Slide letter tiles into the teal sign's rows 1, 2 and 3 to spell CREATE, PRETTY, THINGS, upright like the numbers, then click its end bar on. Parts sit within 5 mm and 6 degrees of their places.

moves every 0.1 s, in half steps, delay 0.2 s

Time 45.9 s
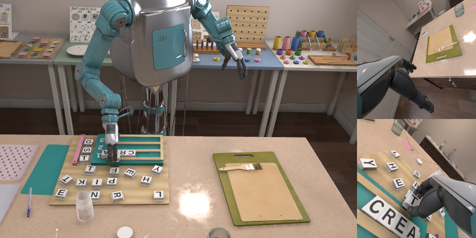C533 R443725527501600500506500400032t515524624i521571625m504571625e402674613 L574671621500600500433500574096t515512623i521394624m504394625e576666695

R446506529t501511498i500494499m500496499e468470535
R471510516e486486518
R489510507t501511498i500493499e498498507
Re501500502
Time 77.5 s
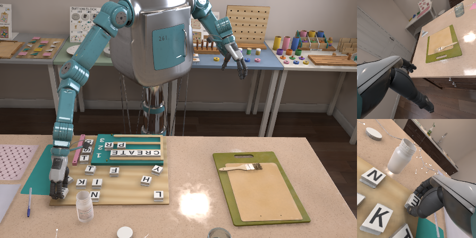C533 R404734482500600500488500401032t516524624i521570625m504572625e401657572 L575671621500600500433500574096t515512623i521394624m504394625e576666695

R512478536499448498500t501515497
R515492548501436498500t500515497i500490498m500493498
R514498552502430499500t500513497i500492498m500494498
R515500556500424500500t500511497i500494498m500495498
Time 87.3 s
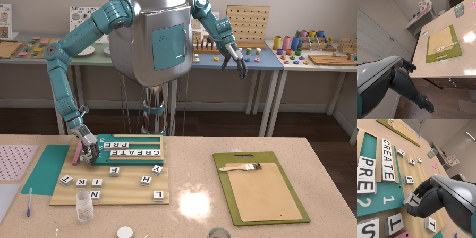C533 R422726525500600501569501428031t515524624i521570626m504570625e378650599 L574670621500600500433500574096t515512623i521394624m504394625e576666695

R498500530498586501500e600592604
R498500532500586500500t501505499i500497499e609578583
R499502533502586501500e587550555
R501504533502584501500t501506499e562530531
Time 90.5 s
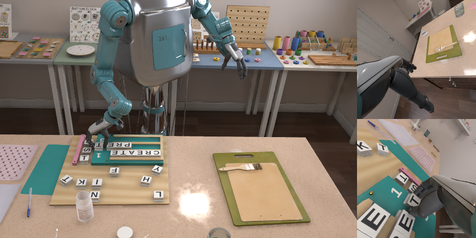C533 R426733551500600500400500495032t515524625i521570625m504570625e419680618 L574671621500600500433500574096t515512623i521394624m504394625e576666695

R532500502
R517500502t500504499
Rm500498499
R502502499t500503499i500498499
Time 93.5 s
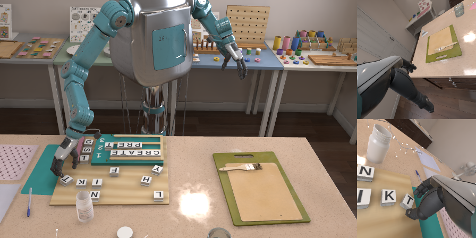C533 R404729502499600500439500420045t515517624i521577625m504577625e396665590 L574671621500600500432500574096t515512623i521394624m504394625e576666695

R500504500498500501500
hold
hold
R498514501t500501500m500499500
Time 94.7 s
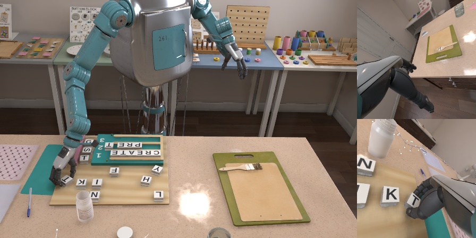C533 R402737501500600500442500418042t515518624i521575626m504575625e399666588 L575671621500600500433500574096t515512623i521394624m504394625e576666695

R498500501t500505500i500495500m500495500
R496500501
Ri500495500m500495500
R498496501m500499500
R500484500t501511498i500493498m500497499
R501468502t502520495i500488497m500494498
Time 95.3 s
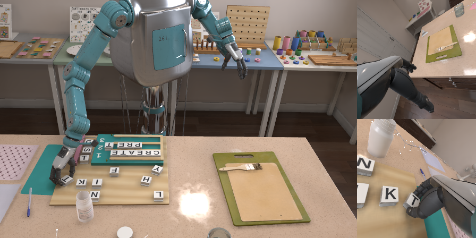C533 R402737501500600500442500418034t515522624i521571626m504571626e398666589 L575671621500600500433500574096t515512623i521394624m504394625e576666695

R505456509500496500500t502520495i500488497m500493498
R510452520500492500500t501519495i500488497m500492497
R524464550500482500500t501517496
R538478579500470500500t501516497i500489498m500493498e454482566
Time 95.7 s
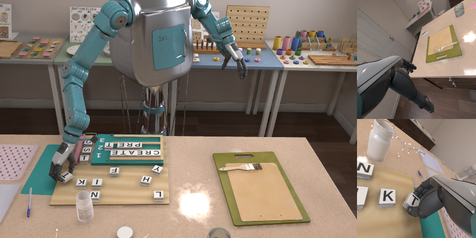C533 R402730502500600500444500417032t516524624i521569625m504571626e394664592 L575671621500600500433500574096t515512623i521394624m504394625e576666695

R549492605502460499500t501515497i499491498e450476584
R555498620502454499500t501514497m500494498e454470591
R559502627502452499500t500511497i500493498m500495498e461466593
R561504627500452500500t500509498i500494498e467462585
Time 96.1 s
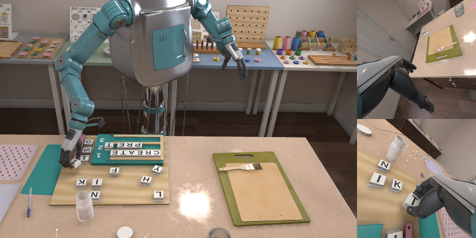C533 R409725516500600499460499408032t515523624i521569625m504571625e387661603 L575671621500600500432500574096t515512623i521394624m504394625e576666695

R556504615500456500500i500495499m500496499e474464573
R545504598502462499500i500494499
R530508565501474498500t501512498i500493499m500495499
R517512533501486498500
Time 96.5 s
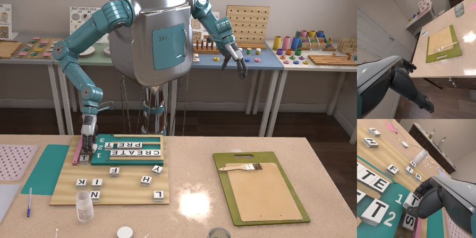C533 R422726545499600499496499400032t515523624i521569625m504571625e379653624 L575671621500600500432500574096t515512623i521394624m504394625e576666695

R507510512i500492498m500494498
Rt500511498i500493498
Rt500510498m500495498
Rt500509498i500495499
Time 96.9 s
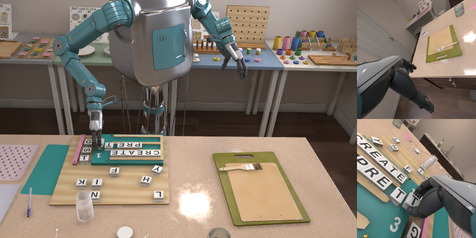C533 R425727551500600500506500400032t515523624i521569625m504571626e379652626 L575671621500600500432500574096t515512623i521394624m504394625e576666695

Rm500496499
hold
Rt500511498i499494499m500495499
R500504500
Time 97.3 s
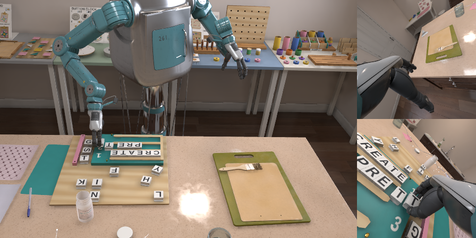C533 R425728551500600500505500400032t515523624i521569625m504571625e379652626 L575671621500600500433500574096t515512623i521394624m504394625e576666695

R500510500
R500518500t501510498
R499522498t501509499i500494499
R504520499500498500500t500508499i500495499
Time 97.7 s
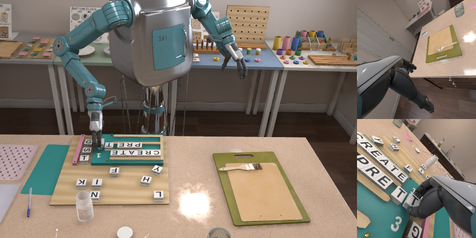C533 R425729551500600500506500400032t515523624i521569626m504571626e379653626 L575671621500600500433500574096t515512623i521394624m504394625e576666695

R511512501m500496499
R521506503500500500500t500507499i500496499
R535502501t500506499i500497499m500497499
R538500502
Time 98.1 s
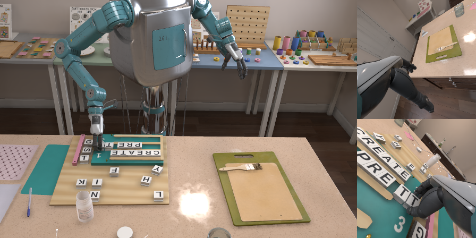C533 R426732551500600500506500400033t515522624i521569626m504571626e381654626 L574671621500600500433500574096t515512623i521394624m504394625e576666695

R529500500t500505499
R515500500t500506499
R506500500t500507499
Rt500509498i500496499
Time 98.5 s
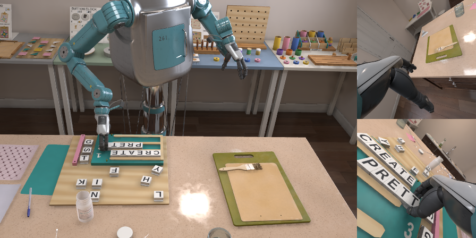C533 R433732552500600500506500400033t515522625i521570625m504571626e384659626 L575671621500600500433500574096t515512623i521394624m504394625e576666695

Ri500495499m500496498
hold
hold
R502500499t501510498i500494499
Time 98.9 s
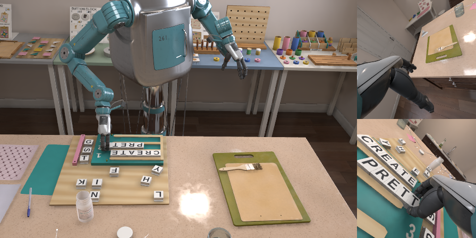C533 R434732552500600500506500400033t515523624i521570625m504571626e385659626 L575671621500600500433500574096t515512623i521394624m504394625e576666695

R504502501t500505500i500497500m500498500
R506502500t500499500i500501500m500501500
R506500500
R504492501t500498500i500502500m500502500
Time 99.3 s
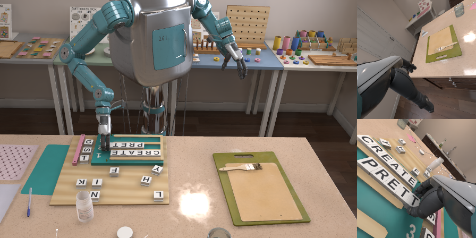C533 R434732552500600500506500400033t515522624i521570625m504571625e385660626 L574671621500600500433500574096t515512623i521394624m504394625e576666695

R502482499t500498500i500502500m500503500
R505470497500502500500t500496500i500504500m500504500
R518464489500504500500i500505500m500504500
R545474474500510500500e528532472
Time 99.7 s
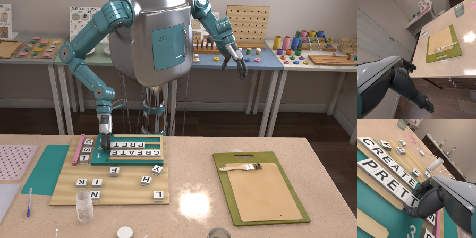C533 R435730552500600500506500400038t515520624i521572625m504574625e385659626 L575671621500600500433500574096t515512623i521394624m504394625e576666695

R570488459500518500500e561560457
R593498446500524500500
R606500440500526500500
R613498436500526500500
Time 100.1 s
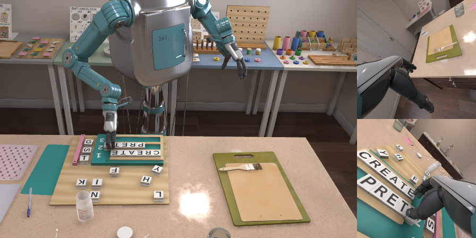C533 R443726547500600500498500400044t515517624i521576625m504577625e391666621 L574670621500600500432500574096t515512623i521394624m504394625e576666695

R613498436500526500500
R613500436500528500500e631528424
R611504437500528500500e614508409
R600510442498524501500e594492409
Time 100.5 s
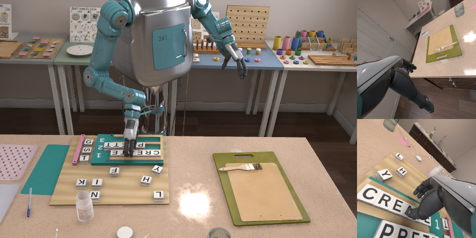C533 R470726532500600500477500403045t515517624i521577625m504577625e425681604 L575671621500600500432500574096t515512623i521394624m504394625e576666695

R584516451498520501500e579482423
R555520467499514498500e550482445
R529520484499506498500e526490472
R509516495
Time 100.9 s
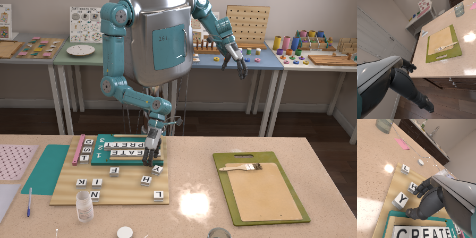C533 R488728522499600500462500408045t515517624i521577625m504577625e440679591 L575671621500600500432500574096t515512623i521394624m504394625e576666695

R502508499
hold
R500502500
hold
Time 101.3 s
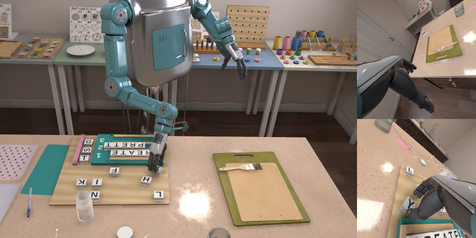C533 R492731520500600500459500409045t515517624i521577625m504577625e443678587 L575671621500600500432500574096t515512623i521394624m504394625e576666695

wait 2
R502514499t501501500i500498500m500498500
R504526499
R504528499
R502522499t500501500
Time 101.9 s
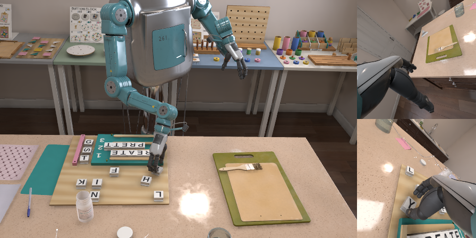C533 R492732520500600500459500409044t515517624i521576625m504577625e444678587 L575671621500600500433500574096t515512623i521394624m504394625e576666695

R500512500
hold
hold
R501500498t500502500i500497500m500497500
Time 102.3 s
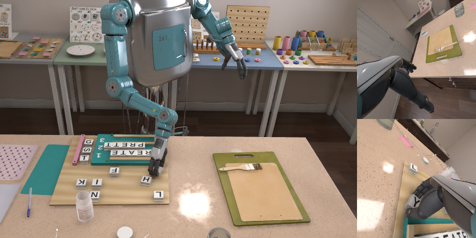C533 R492737520500600500459500409042t515518624i521575625m504575625e445678587 L575671621500600500433500574096t515512623i521394624m504394625e576666695

Rt500505500i500495500m500495500
R502500499m500495500
R502496499t500501500i500499500m500499500
R502484499t500506499i500495499m500498499
R498470501t501514497i500491498m500495498
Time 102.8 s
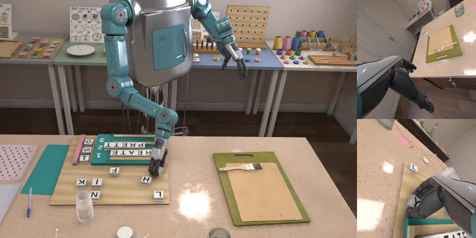C533 R492737519500600500459500409034t515522624i521571626m504571626e445678587 L575671621500600500433500574096t515512623i521394624m504394625e576666695

R491458505500498500500t501519495i500488497m500494498
R480452510500496500500
R450462524500490500500t501517496m501493498
R418480541500484500500t501515497e394504530
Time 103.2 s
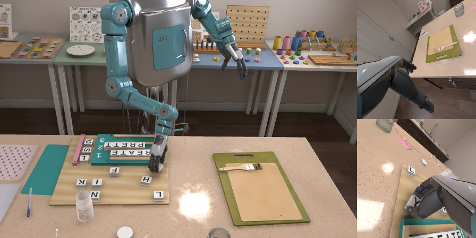C533 R492731520500600500460500408032t516523624i521569625m504571625e444678587 L575671621500600500433500574096t515512623i521394624m504394625e576666695

R390492554502478499500i500490498
R375498560502474501500t500514497i500491498
R370500564501472502500t500513497i499492498m500494498
R370502564500472500500t500511498i499493499e344434558
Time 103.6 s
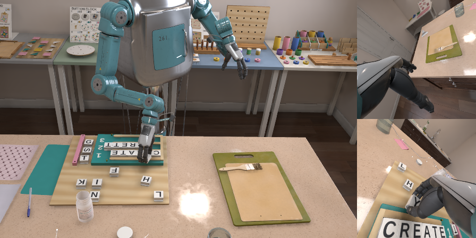C533 R476726527500600500470500405032t516523624i521569625m504571625e423679594 L575671621500600500433500574096t515512623i521394624m504394625e576666695

R370502564500474500500m500495499e352410556
R372502563500474500500t501510498i500494499
R385502558502476501500t501509498
R402504551502480501500t501508499i500495499m500496499
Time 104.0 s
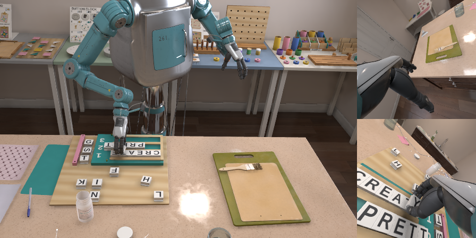C533 R449726540500600499490499401032t515523624i521569626m504571625e391665606 L575671621500600500433500574096t515512623i521394624m504394625e576666695

R435506534500488500500t500507499i500496499
R463510518500494500500m500497499
R485510506501498502500t500506499
R496506501i500497499
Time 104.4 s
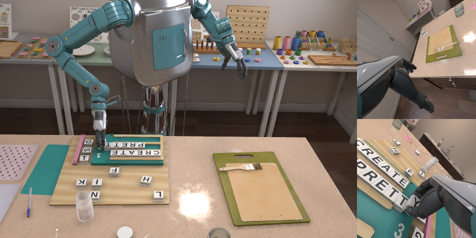C533 R428726551501600500505500400033t516522624i521569626m504571626e374646617 L574671621500600500433500574096t515512623i521394624m504394625e576666695

hold
hold
Rt500508499i500495499
hold
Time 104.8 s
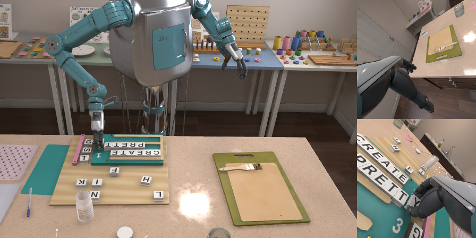C533 R427728551500600500506500400033t515522624i521570625m504571626e374646617 L575671621500600500432500574096t515512623i521394624m504394625e576666695

Rt501509498
R500504500t501508498
R500510500500498500500
R500516500
R500522500500498500500t500510499i500494499m500496499e503508495
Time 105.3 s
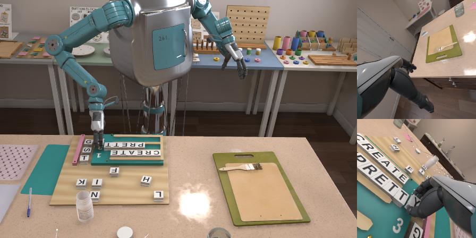C533 R427729551500600500506500400032t516523624i521570625m504571626e374647617 L575671621500600500433500574096t515512623i521394624m504394625e576666695

R502520501t501511498i500493498m500495498
R506512500
R517504502t501510498i499494499
R530502502m500496499
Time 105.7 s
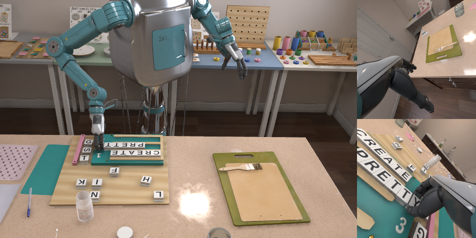C533 R427732551500600500507500400032t516523624i521569625m504571625e375648616 L575671621500600500432500574096t515512623i521394624m504394625e576666695

R532500502
R525500500t500509498
R513500501i500495499
Rt500508499
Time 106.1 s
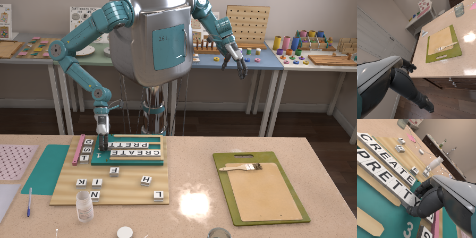C533 R433732552500600500507500400032t516523624i521569625m504571625e378653616 L575671621500600500433500574096t515512623i521394624m504394625e576666695

hold
R500500500
Rt500507498m500497499
Rt500505499i500497499m500498499
